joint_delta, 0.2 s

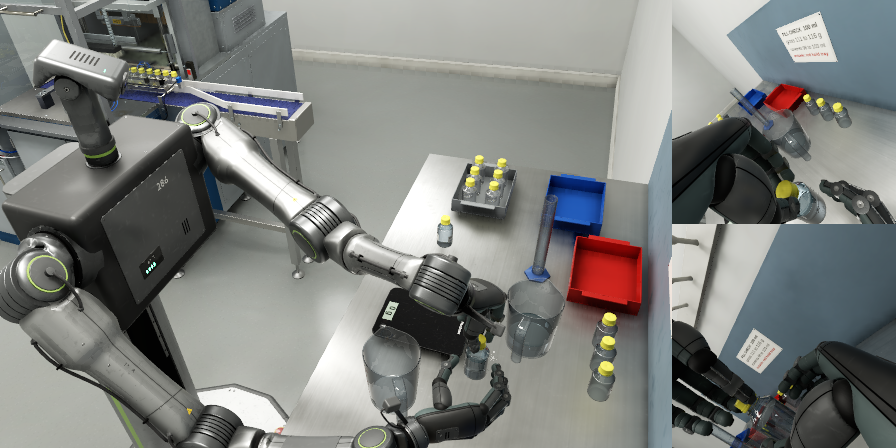R joints 39 5 70 81 -46 23, 809 -4 189, 0 100 0, 100 0 0, 59, tips 18 18 148, 25 94 149, 5 96 149, -14 96 145, -33 99 130. L joints 84 -9 34 -26 -113 87, 812 20 244, 0 0 -100, -34 -94 0, 17, tips 17 -38 148, 24 -72 149, 4 -72 149, -15 -67 145, -33 -69 130. Torso joints 807. Camera 896 -684 1073, -35 70 -62, 92 39 -8

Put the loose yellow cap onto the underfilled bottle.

R503484498483506503497t500500500i500499500m500498500r500500500l500500500 L500501500500499499485t501478493i499514495m501509496r500500500l500500500
